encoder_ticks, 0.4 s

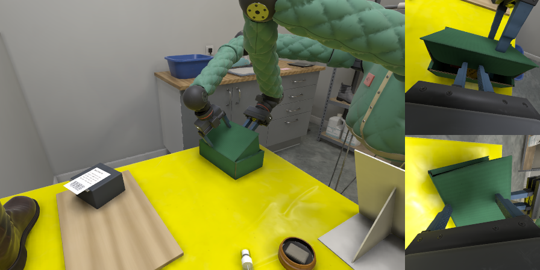R joints 97 12 -110 88 113 -101 -61, 701 52 869, -39 -38 -84, -60 -58 54, 99. L joints 114 5 -129 125 73 -95 -17, 599 17 864, 54 54 -64, 71 -71 0, 24. Torso joints 596. Base. Camera 633 873 1267, 15 -89 -44, -99 -16 -1
3154,2179,798,3048,3339,902,1353,99,3340,2104,581,3468,2875,970,1855,24,596,0,0,2048

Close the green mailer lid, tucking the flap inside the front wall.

3150,2233,811,3131,3255,1012,1372,100,3327,2093,578,3466,2868,966,1870,27,595,0,0,2048
